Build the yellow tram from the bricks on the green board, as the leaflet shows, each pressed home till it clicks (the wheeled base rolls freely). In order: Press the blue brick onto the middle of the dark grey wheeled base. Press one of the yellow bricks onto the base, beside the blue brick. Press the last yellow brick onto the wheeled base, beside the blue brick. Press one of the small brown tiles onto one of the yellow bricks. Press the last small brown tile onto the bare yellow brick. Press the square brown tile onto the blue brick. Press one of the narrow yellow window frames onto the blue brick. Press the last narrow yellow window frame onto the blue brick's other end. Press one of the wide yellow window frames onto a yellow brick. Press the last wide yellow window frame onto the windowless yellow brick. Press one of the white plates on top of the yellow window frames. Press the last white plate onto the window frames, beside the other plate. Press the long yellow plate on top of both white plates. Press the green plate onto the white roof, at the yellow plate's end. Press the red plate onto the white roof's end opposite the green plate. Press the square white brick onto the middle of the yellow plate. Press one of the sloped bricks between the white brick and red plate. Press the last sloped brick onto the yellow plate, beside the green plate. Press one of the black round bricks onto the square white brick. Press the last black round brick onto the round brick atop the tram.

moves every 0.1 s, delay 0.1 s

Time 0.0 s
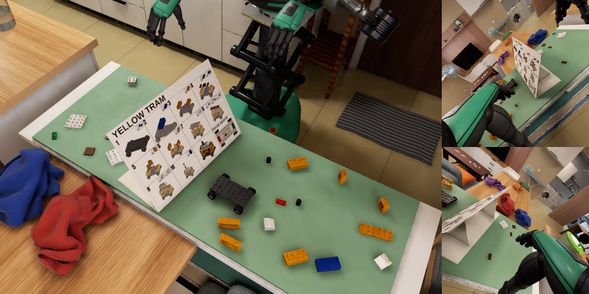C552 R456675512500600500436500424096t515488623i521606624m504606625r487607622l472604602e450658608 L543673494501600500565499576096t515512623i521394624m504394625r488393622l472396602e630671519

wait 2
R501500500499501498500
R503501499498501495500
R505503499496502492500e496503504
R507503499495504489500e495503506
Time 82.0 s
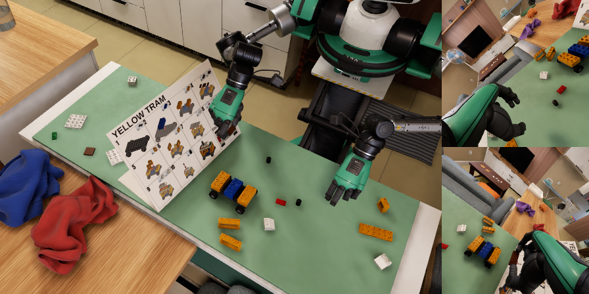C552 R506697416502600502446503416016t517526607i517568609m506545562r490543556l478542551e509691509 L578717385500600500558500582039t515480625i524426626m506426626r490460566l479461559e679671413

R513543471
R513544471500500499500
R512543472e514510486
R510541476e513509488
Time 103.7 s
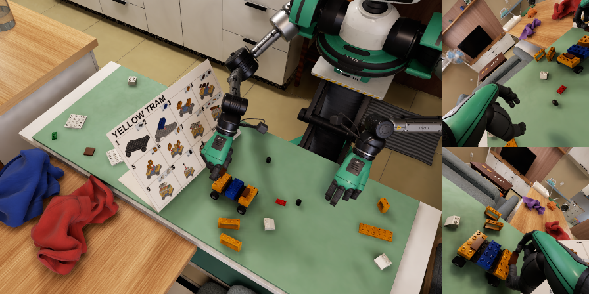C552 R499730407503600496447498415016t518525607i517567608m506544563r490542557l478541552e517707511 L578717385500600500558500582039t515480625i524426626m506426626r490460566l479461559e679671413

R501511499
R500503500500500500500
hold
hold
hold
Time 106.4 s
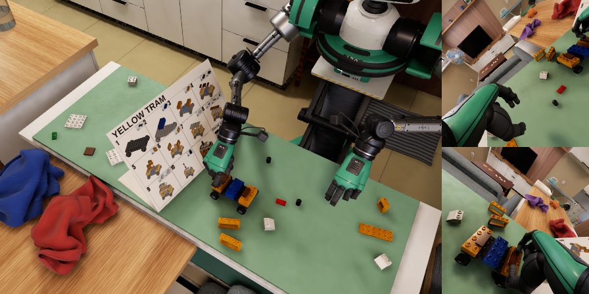C552 R500736407504600496448498415016t518525607i517567608m506544563r490542557l478541552e518710512 L578717385500600500558500582039t515480625i524426626m506426626r490460566l479461559e679671413

hold
R500499500
R500498500
R500498500500499500500
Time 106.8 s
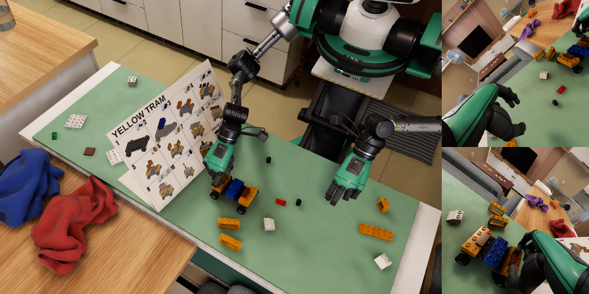C552 R500736407504600496448499415016t518525607i517567608m506544563r490542557l478541552e518709512 L578717385500600500558500582039t515480625i524426626m506426626r490460566l479461559e679671413

R500498499500498500500
R500500500500498500500
R500502500
R500503500
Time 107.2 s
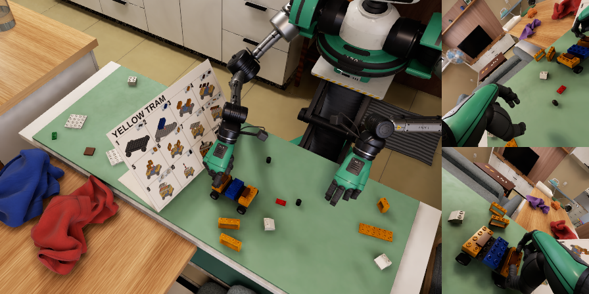C552 R500736407504600496450499413016t518525607i517567608m506544563r490542557l478541552e517709512 L578717385500600500558500582039t515480625i524426626m506426626r490460566l479461559e679671413

R499501499
R499501498
R499501498
hold
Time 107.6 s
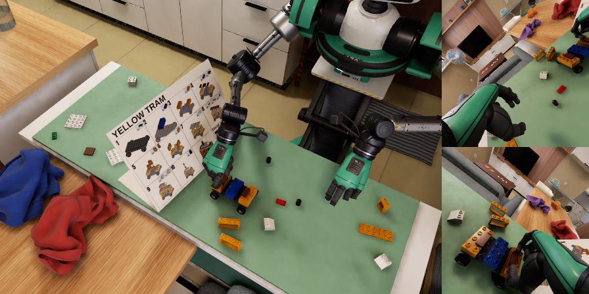C552 R500736406504600496450499413016t518525607i517567608m506544563r490542557l478541552e518709511 L578717385500600500558500582039t515480625i524426626m506426626r490460566l479461559e679671413

R500500501
hold
hold
hold
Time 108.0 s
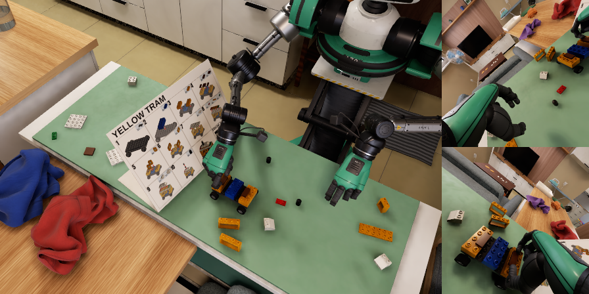C552 R500736406504600496450499413016t518525607i517567608m506544563r490542557l478541552e518709512 L578717385500600500558500582039t515480625i524426626m506426626r490460566l479461559e679671413

hold
hold
R501501501
hold
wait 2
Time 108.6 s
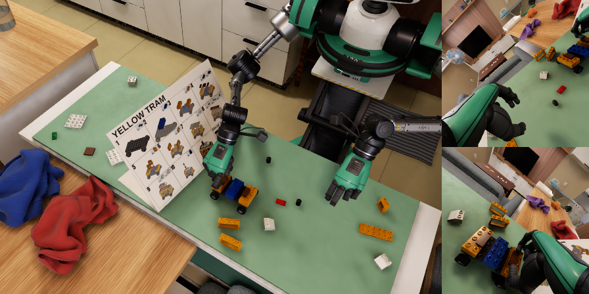C552 R500736406504600496450498413015t518525607i517567608m506544563r490542557l478541552e518709512 L578717385500600500558500582039t515480625i524426626m506426626r490460566l479461559e679671413

R501500501t499507498i501492497r500501499
Rt500502499i501497499
R500500500t500499500i500501500r500499500
Rt500498500r500499500
Rt500497500i500502500
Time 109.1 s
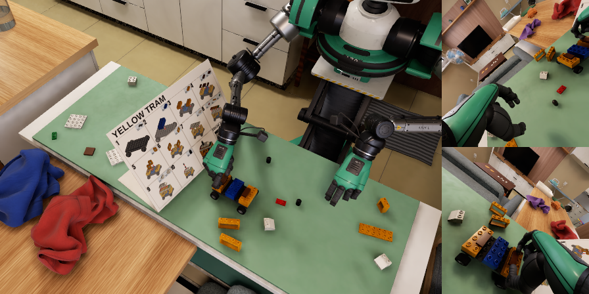C552 R500736406504600496450499413016t518525607i518568608m506544563r490542556l478541552e518709512 L578717385500600500558500582039t515480625i524426626m506426626r490460566l479461559e679671413

Ri500503500
hold
Rt499500500i499502500m500499505r500499502l500499502
R500498501m500499507r500499506l501498506
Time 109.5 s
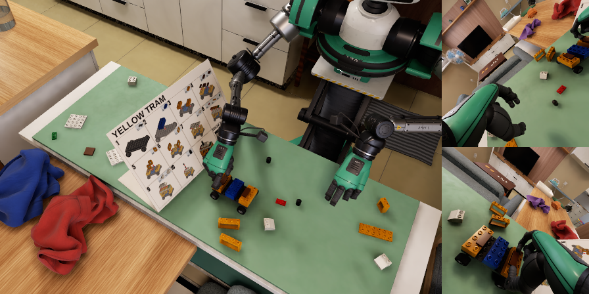C552 R500736406504600496450499413020t518522607i517571608m506544563r490542556l478541552e518709512 L578717385500600500558500582039t515480625i524426626m506426626r490460566l479461559e679671413

R500496501m500499508
R500495500t500503500i500497500m500500507r500499508l501499506
R500496500t501505500i501495500
R500498500i501495500
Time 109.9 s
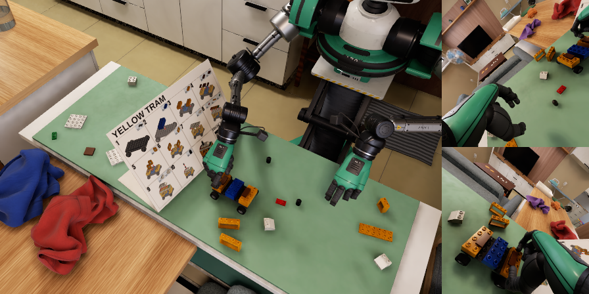C552 R500735406504600496450499413017t517524607i517570608m506543573r490540564l479539558e517709511 L578717385500600500558500582039t515480625i524426626m506426626r490460566l479461559e679671413

R500499500501501501500i500495500
Rt500502500i501495500
R500500500501501501500i501495500
Rt500502500i501495500
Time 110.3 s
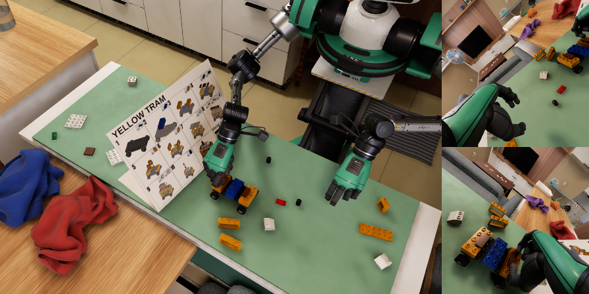C552 R500735406503600497449499414010t518528607i518563608m506543574r490540566l479539560e518709511 L578717385500600500558500582039t515480625i524426626m506426626r490460566l479461559e679671413

R500499500501500501500t500503500i500495500
R500499500501500501500t500504500i500495500
R500499500501501501500t500504500i500495500
R500500500501501501500t500504500i501495500
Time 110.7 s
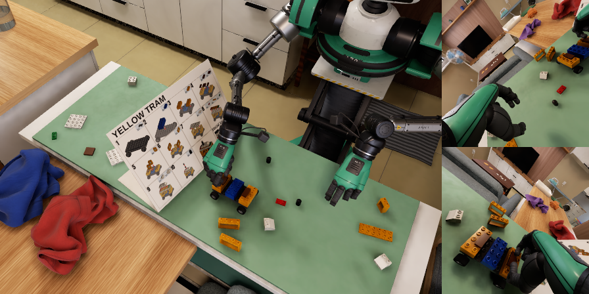C552 R499735406502600499449500414004t518532607i518558608m506543574r490540566l479539560e518708510 L578717385500600500558500582039t515480625i524426626m506426626r490460566l479461559e679671413

R500502500t500504499i501495499
R500504500i501495499
R500505500t500503500
R501506500t500503500
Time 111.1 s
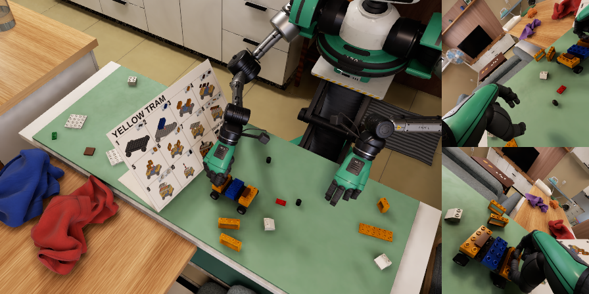C552 R499735406501600499448500415000t518536606i519552607m506543574r490540566l479539560e518708510 L578717385500600500558500582039t515480625i524426626m506426626r490460566l479461559e679671413

R501508500t500503500
R500509500t500504500
R500511501
R500513501501500500500
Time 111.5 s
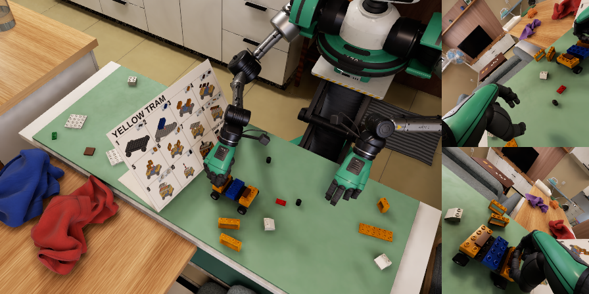C552 R500736406501600498448499414000t517539606i520550606m506543574r490540566l479539560e518709510 L579717385500600500558500582039t515480625i524426626m506426626r490460566l479461559e679671413

R499514501t500503501
R499513501t500503501
R499511501
R499509501t500503501
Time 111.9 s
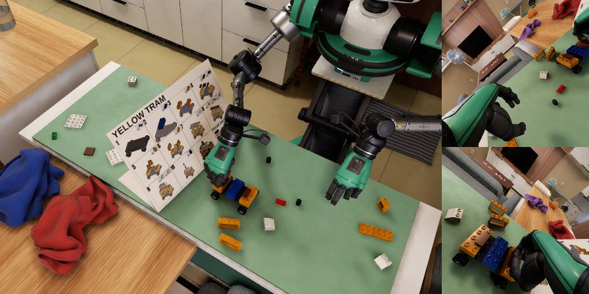C552 R500736406500600498448498414000t517540606i520551606m506543574r490540566l479539560e518709510 L579717385500600500558500582039t515480625i524426626m506426626r490460566l479461559e679671413

R499508501t500499500i499501501
Rt501503498i500498499m500500499r500501498l500500499
Rt501506497i501495498m500500497r500500497l500500497
Rt501509496i501493497l501500497
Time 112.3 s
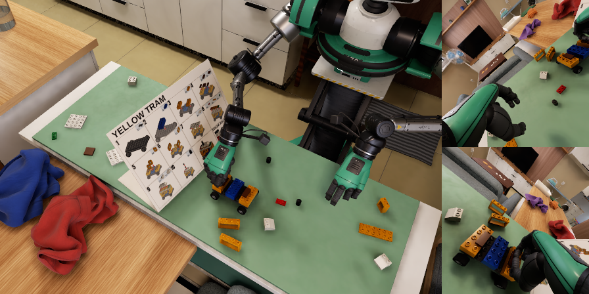C552 R500737406500600498448499414000t517540605i520551606m506543574r490540565l479539559e518709510 L579717385500600500558500582039t515480625i524426626m506426626r490460566l479461559e679671413

Rm500500497r500500497
Rt501508496m500500497r500500497l501501497
Rm500500497
Rm500500497r500500498l500500498
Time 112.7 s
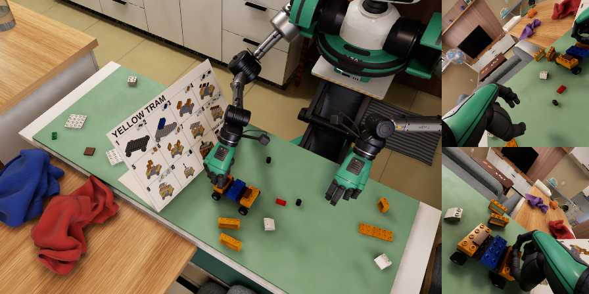C552 R499737406500600498448499415000t517541605i523550606m506543570r491540562l479539555e518709510 L578717385500600500558500582039t515480625i524426626m506426626r490460566l479461559e679671413

R500504501t501506497i498495498m500500499
R501500501t501502499i498500500m500500502r500500502l500500502
R501495500t500497501i497505501m500500506l500500503
R501491500t501496502i499506502m500500506
